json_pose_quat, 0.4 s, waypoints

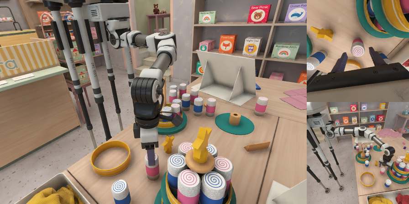R 761 -372 876, 0 -1 -100, 68 -73 0, 66. Base. Camera 1026 -643 1274, -58 66 -49, 77 63 -6
{"arm": {"position": [0.761, -0.372, 0.876], "rotation": [0.003, 0.931, 0.366, -0.001], "gripper": 0.066}, "base": [0.000, 0.000, 0.000]}

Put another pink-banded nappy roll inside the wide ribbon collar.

{"arm": {"position": [0.761, -0.371, 0.844]}}
